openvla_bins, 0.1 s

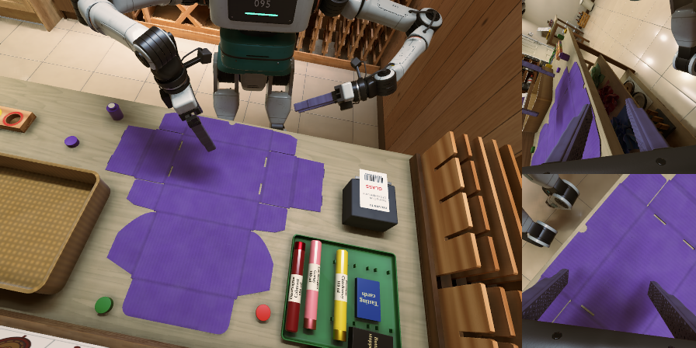R -159 -128 751, 18 44 88, 36 80 -47, 128. L 127 -216 883, -92 20 33, 30 -15 94, 54. Base. Camera 1555, 8 -47 -88

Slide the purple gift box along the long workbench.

130 140 127 130 141 143 255 134 132 140 118 115 129 108 128 128 128
